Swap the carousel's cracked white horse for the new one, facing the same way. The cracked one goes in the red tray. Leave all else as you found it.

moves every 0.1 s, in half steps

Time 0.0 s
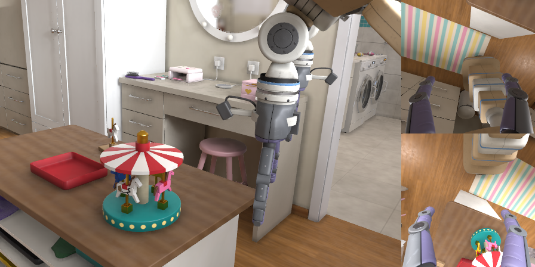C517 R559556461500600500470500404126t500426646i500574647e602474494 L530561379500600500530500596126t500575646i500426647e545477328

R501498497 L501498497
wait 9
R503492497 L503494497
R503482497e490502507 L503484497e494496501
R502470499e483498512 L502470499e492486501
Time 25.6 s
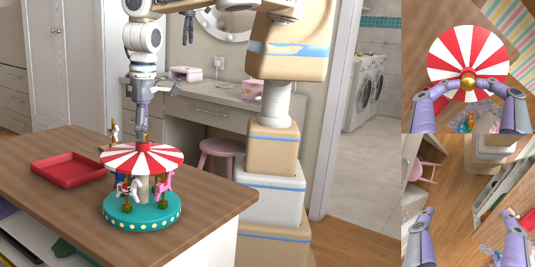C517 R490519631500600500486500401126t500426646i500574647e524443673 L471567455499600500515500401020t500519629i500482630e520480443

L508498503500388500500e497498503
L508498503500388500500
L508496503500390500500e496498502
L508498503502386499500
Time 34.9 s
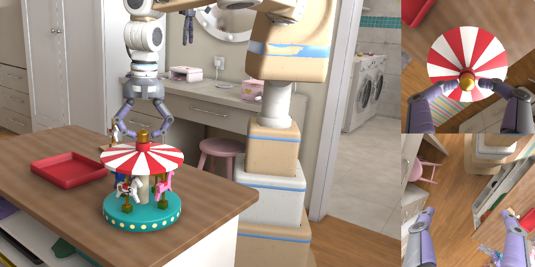C517 R491519632500600500486500401126t500426646i500574647e524443673 L472566455500600500600500508034t500526630i500475630e520479442

L501496502500612500500i500498501e493490505
L501496502500610500500
L503496501500612500500
L503496503500612500500
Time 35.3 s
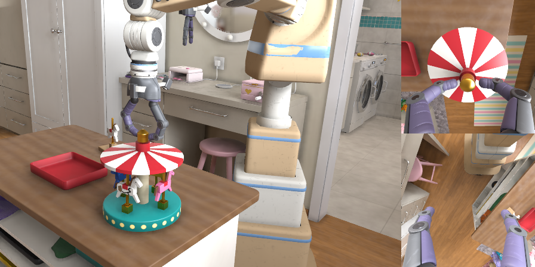C517 R490519632500600500486500401126t500426646i500574647e524444673 L472566455500600500573500432036t500527630i500474631e520478443

L503496501500612500500
L503496501500610500500
L503496501498612501500
L503496503498610501500
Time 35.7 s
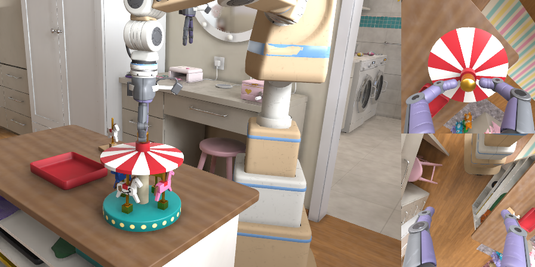C517 R490519631500600500486500401126t500426646i500574647e524444673 L472566455500600500499500400036t500527630i500474631e520477443

L503496503500610500500e495488504
L503496501500612500500
L501496502500612500500
L503498503500610500500
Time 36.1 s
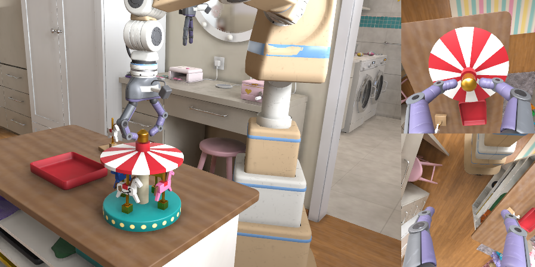C517 R491519632500600500486500401126t500426646i500574647e524444673 L472566455500600500426500433036t500527630i500474631e520476443

L503496501500612500500
L503496501498612501500
L503496501498610501500
L503496501500610500500
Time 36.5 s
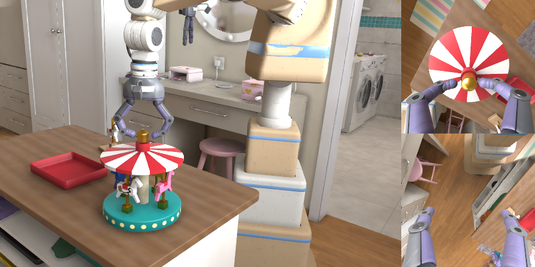C517 R491519631500600500486500401126t500426646i500574647e524444673 L472566455500600500400500499036t500527630i500474631e520475443

L503496501500610500500
L503496503500612500500
L503496503500610500500e496506502
L501496502500614500500
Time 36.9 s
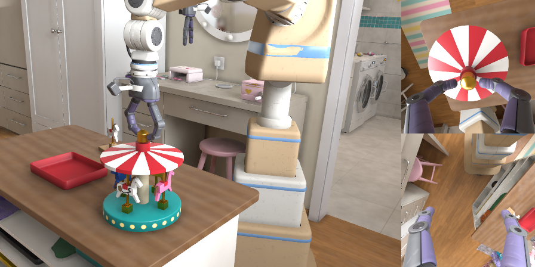C517 R491519632500600500486500401126t500426646i500574647e524444673 L472566455500600500440500580036t500527630i500474631e520475443

L503498501500610500500
L503496501500610500500
L503496501500604500500
L503496501500564500500
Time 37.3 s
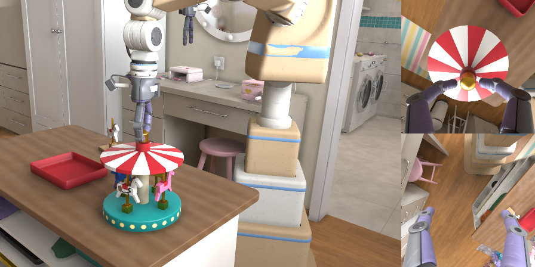C517 R491519631500600500486500401126t500426646i500574647e524444673 L472566455500600500512500599036t500527630i500474631e520475444

L503496503500524500500
hold
hold
Lt500493500i500506500
Lt500497500i500503499
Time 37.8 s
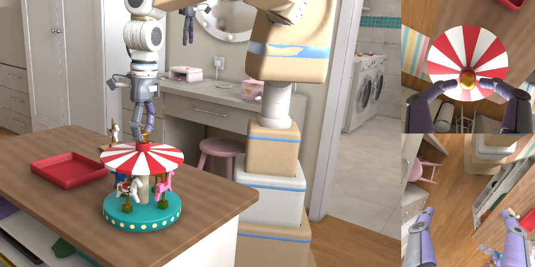C517 R491519631500600500486500401126t500426646i500574647e524444673 L472566455500600500516500599034t500526630i500475631e520474444

Lt500493498i500510496
Lt500492500i500505500
hold
Lt500500499i500506498
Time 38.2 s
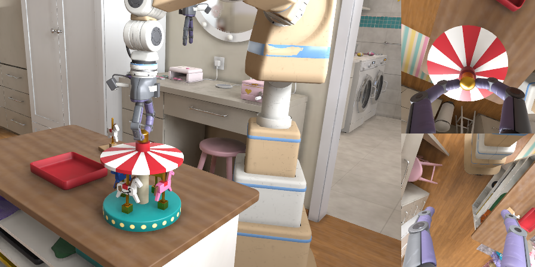C517 R490519631500600500486500401126t500426646i500574647e524444673 L472566455500600500516500599023t500519630i500480630e520474444

Lt500495495i500517491
Lt500490492i500524485
L501496502501494502500i500521487
L502496504501456502500t500486493i500523487
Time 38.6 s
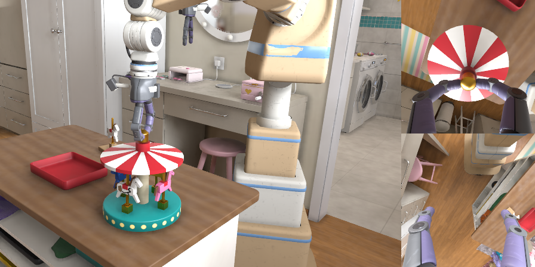C517 R490519631500600500486500401126t500426646i500574647e524444673 L472566455500600500514500599021t500519628i500482629e520475443

L502498504498412501500e492500506
L502498504500390500500t500486493
L501498502500388500500
L503498501500388500500
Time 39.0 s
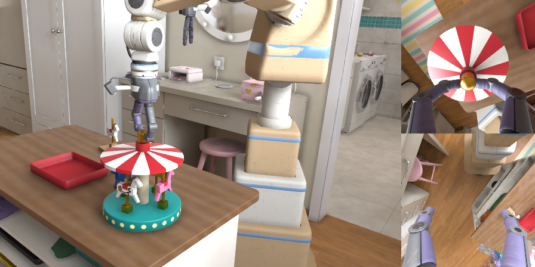C517 R491519632500600500486500401126t500426646i500574647e524444673 L472566455500600500445500584020t500519628i500482629e520476443

L503498501500388500500
L503498501500386500500
L502498499500386500500
L504498498500386500500e498498501
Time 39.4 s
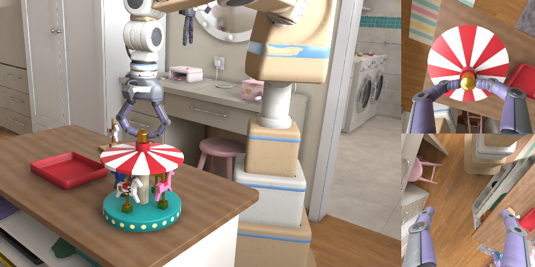C517 R490519632500600500486500401126t500426646i500574647e524444673 L471566455500600500401500515020t500519629i500482629e520478443

L504498500498388501500
L504498500500388500500
L506498499500388500500
L506498499500388500500
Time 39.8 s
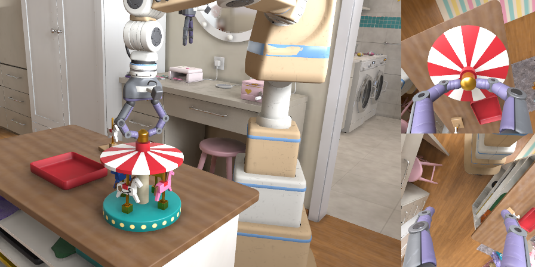C517 R490519631500600500486500401126t500426646i500574647e524444673 L471566455499600500423500436020t500519629i500482629e520478443

L506498499500390500500
L506498499500388500500
L509498501500386500500
L509498501500386500500e497500503
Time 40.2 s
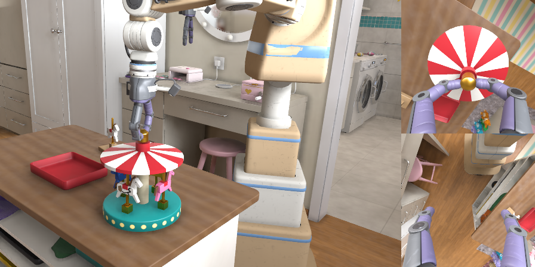C517 R490519631500600500486500401126t500426646i500574647e524444673 L471566455499600500495500400020t500519629i500482629e521480442

L509498501499388498500e494496502
L508498503500390500500e495494504
L508498503500388500500
L508498503502386499500
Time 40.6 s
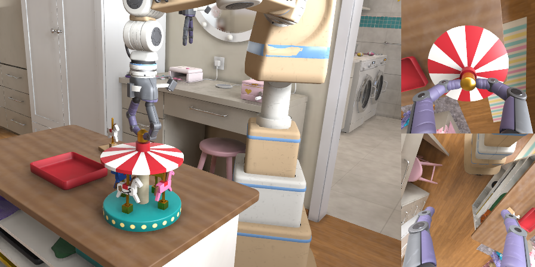C517 R490519631500600500486500401126t500426646i500574647e525444673 L471566455499600500570500428020t500519629i500482629e520479442

L508498503500386500500
L506498504500388500500e495498504
L507498506500386500500
L505498507500388500500
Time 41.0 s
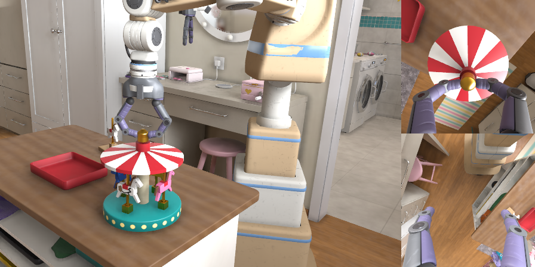C517 R490519631500600500486500401126t500426646i500574647e524444673 L471566454500600500600500504020t500519629i500482629e521479442

L504498505500396500500e496500502
L504498505500436500500
L504498505500474500500
hold
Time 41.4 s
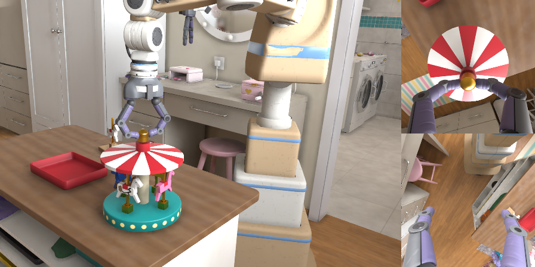C517 R491519631500600500486500401126t500426646i500574647e525444673 L472566454500600500585500552020t500519629i500482629e521480442

hold
L502498506500504500500t500490495i500518490
L502498506500506500500t500496499i500507498
L502498506500506500500t500501500i500499500
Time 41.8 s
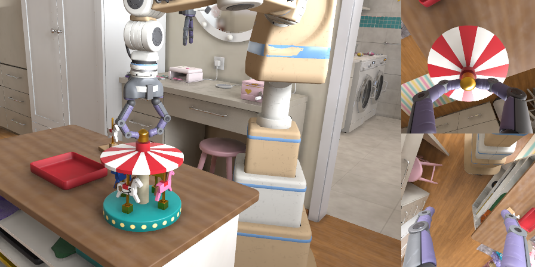C517 R491519631500600500486500401126t500426646i500574647e525444673 L472566455500600500586500552021t500519629i500482629e521480442

L502498506500514500500t500503500i500498500
L502496504500552500500t500505500i500496500
L503494503500590500500t500507500i500494500
L503494501500610500500t500505501i500494500
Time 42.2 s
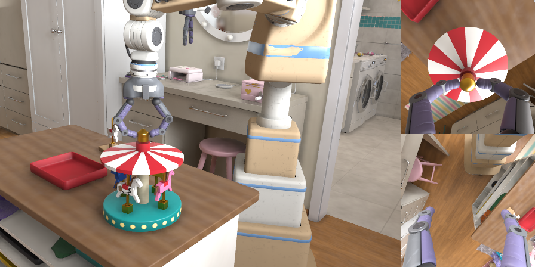C517 R490519632500600500486500401126t500426646i500574647e524444673 L472566455500600500596500528028t500523629i500478630e521479442

L503494501500612500500i500497501
L503496501500612500500e493488505
L503496503498612501500
L502496504498612501500
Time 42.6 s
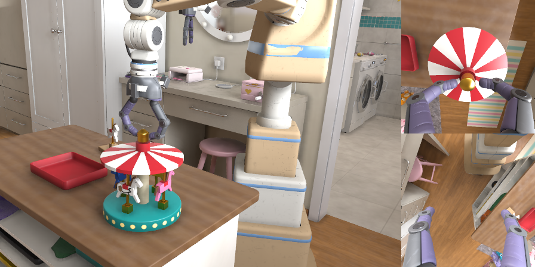C517 R490519631500600500486500401126t500426646i500574647e524444673 L472566455500600500580500439036t500527630i500474631e520478443

L503498501500610500500
L503496501500612500500
L503496501500612500500
L501496502500612500500e493488505
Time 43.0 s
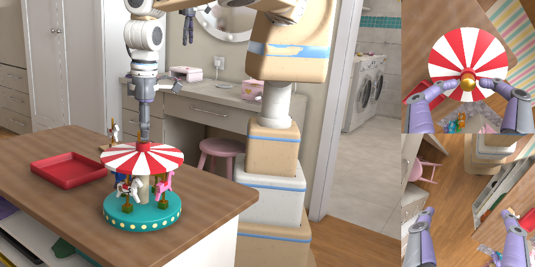C517 R491519631500600500486500401126t500426646i500574647e524444673 L472566455500600500508500400036t500527630i500474631e520478443

L502496504498610501500
L503496503498612501500
L503496501500610500500
L503496501500610500500
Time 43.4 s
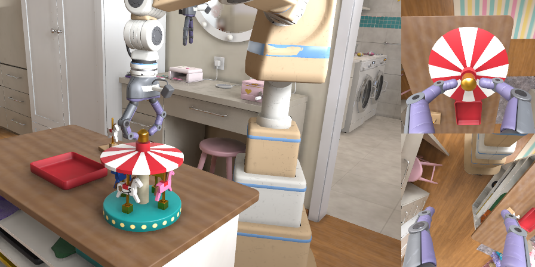C517 R491519632500600500486500401126t500426646i500574647e524444673 L472566455500600500432500426036t500527630i500474631e520476443

L503496501500610500500e491488508
L503496501498610501500
L503496503498610501500
L505498502500612500500
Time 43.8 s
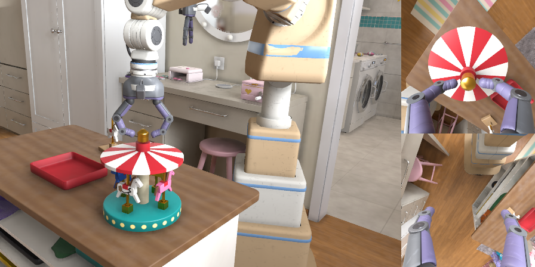C517 R490519632500600500486500401126t500426646i500574647e524444673 L472566455500600500400500500036t500527630i500474631e520474443

L503496501500610500500e496504502
L501496502500610500500
L503496501500610500500
L503496501500612500500
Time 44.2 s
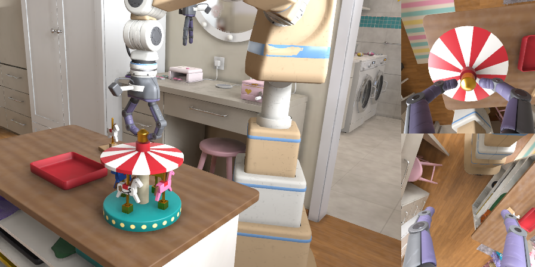C517 R490519631500600500486500401126t500426646i500574647e524444673 L471566455500600500432500573036t500527630i500474631e520474444

L503496503500612500500e494508502
L503496503500612500500
L503498501500602500500
L503496501500564500500
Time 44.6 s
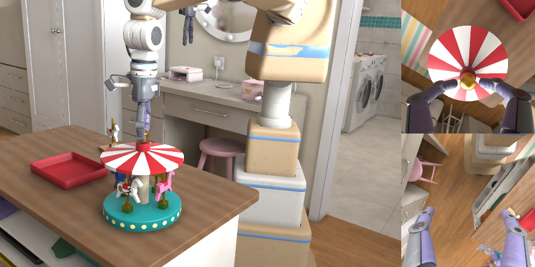C517 R491519631500600500486500401126t500426646i500574647e524444673 L472566455500600500507500600036t500527630i500474631e520475443

L503496501501522502500
hold
hold
Lt500492500i500506500
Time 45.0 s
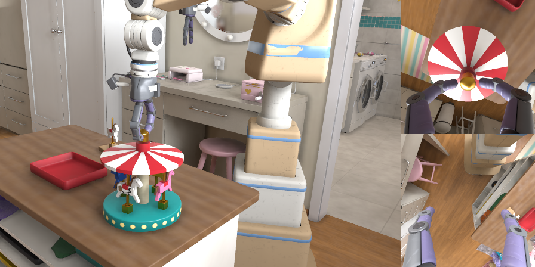C517 R491519631500600500486500401126t500426646i500574647e524444673 L472566455500600500517500599036t500527630i500474631e520475443

Lt500496500i500503499
Lt500492498i500510496
Lt500494500i500505500
Lt500493501
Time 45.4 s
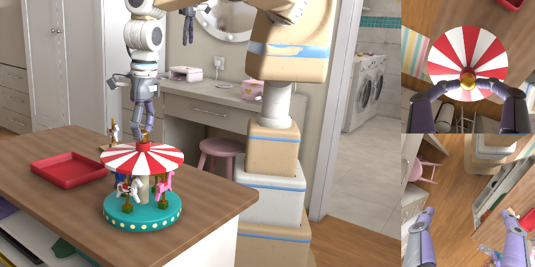C517 R490519631500600500486500401126t500426646i500574647e524444673 L472566455500600500517500599023t500520629i500480629e520475443

Lt500499499i500506498
Lt500494495i500516491
Lt500489491i500524485
L501496502500494500500i500522487
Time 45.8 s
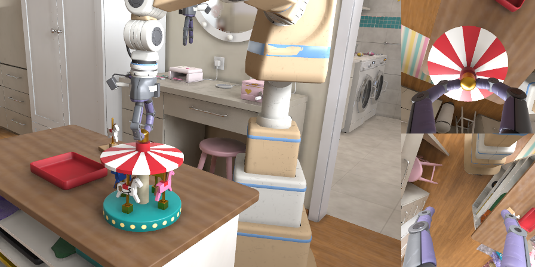C517 R490519631500600500486500401126t500426646i500574647e524444673 L472566455500600500517500599021t500520629i500482629e520475443

L502496504498456501500t500485492i500523487
L502498504498414501500
L502498504500394500500i500523488
L501498502500390500500
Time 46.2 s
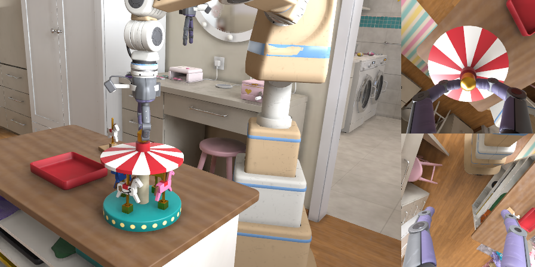C517 R491519632500600500486500401126t500426646i500574647e524444673 L472566455500600500466500594020t500519629i500482629e520476443

L501498502500390500500e496500502
L503498501500392500500
L503498501500390500500
L503498501500390500500
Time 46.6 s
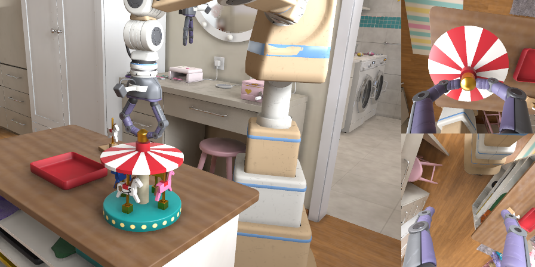C517 R491519632500600500486500401126t500426646i500574647e524444673 L472566455500600500409500541020t500519629i500482629e520477443

L503498501501388502500
L503498501501392502500
L504498500500392500500
L504498500500392500500e494500507
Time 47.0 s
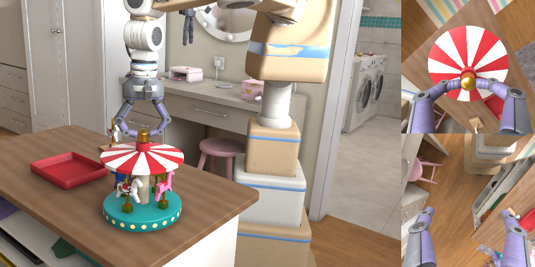C517 R491519631500600500486500401126t500426646i500574647e524444673 L471566455500600500408500461020t500519629i500482629e520479443

L504498500500392500500
L504498500500392500500
L504498500500392500500
L504498500500390500500
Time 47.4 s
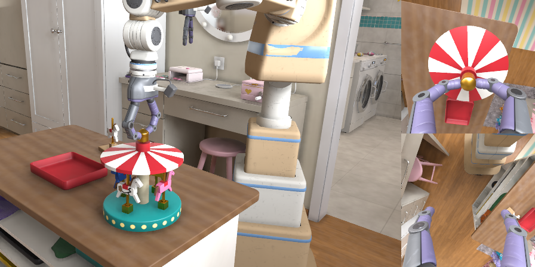C517 R490519631500600500486500401126t500426646i500574647e524444673 L471566455500600500465500406020t500519629i500482629e520479443

L506498499500392500500e497496503
L507498501500390500500
L507498501500392500500
L505498502500392500500
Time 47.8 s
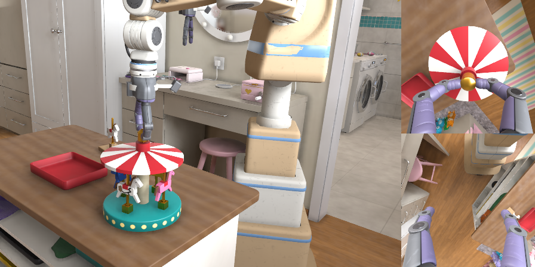C517 R490519631500600500486500401126t500426646i500574647e524443673 L471566455499600500543501410020t500519629i500482629e521480442

L505498502499392498500e493494505
L505498502499392498500
L505498502500392500500
L506498504500392500500e495500504
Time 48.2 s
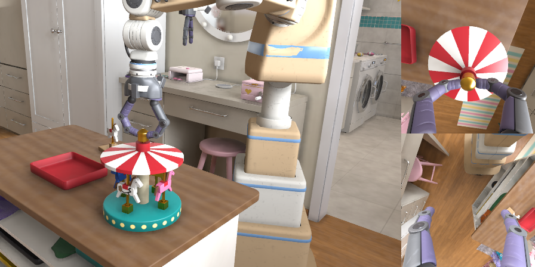C517 R490519632500600500486500401126t500426646i500574647e525444673 L471566455500600500595500469020t500519629i500482629e520480442

L506498504500392500500
L504498505500398500500e495494504
L504492505500436500500
L504484505500476500500
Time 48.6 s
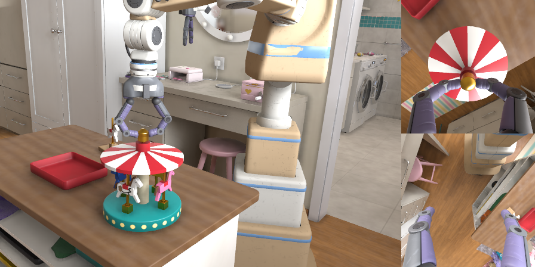C517 R491519631500600500486500401126t500426646i500574647e524444673 L472566455500600500594500535020t500519629i500482630e520479443

L503480503i500523486
L503480503
L503486503
L503492501
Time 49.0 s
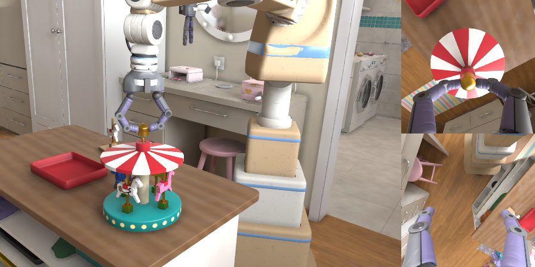C517 R491519632500600500486500401126t500426646i500574647e524444673 L472563455500600500593500537020t500519629i500482630e521478442

L503494501
hold
hold
hold
L501480506t500488494i500521488
